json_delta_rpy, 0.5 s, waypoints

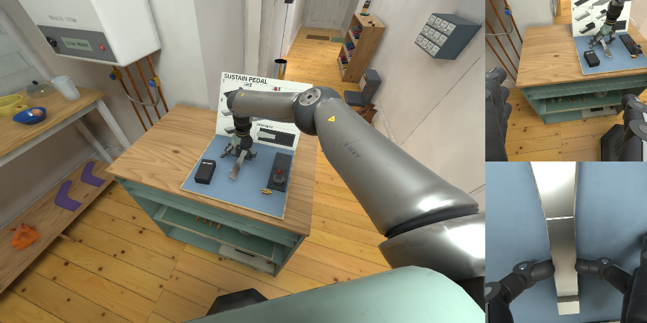R 690 -121 18, 3 2 -100, 50 86 3, 20, tips 0 -21 129, 23 89 140, 0 17 130, -23 88 140. L 357 428 396, 70 -51 -50, -62 -78 -9, 126, tips 0 76 145, 23 -74 147, 0 -74 147, -23 -74 147. Head -11 48. Camera 132 -13 628, 65 -13 -75, -20 -98 0

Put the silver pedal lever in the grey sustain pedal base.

{"right": {"position": {"x": -19.1, "y": -19.5, "z": 44.2}, "rotation": {"roll": -0.1, "pitch": 0.9, "yaw": 25.0}, "grip": 0.04, "thumb": {"thumb_x": 0.0, "thumb_y": 17.0, "thumb_z": -10.0}, "index": {"index_x": 0.0, "index_y": -6.9, "index_z": 3.8}, "middle": {"middle_x": 0.0, "middle_y": -26.8, "middle_z": -18.3}, "ring": {"ring_x": 0.0, "ring_y": -9.1, "ring_z": 5.2}}, "left": {"position": {"x": -1.5, "y": 0.1, "z": 0.4}, "rotation": {"roll": 0.0, "pitch": -0.1, "yaw": 0.1}}}
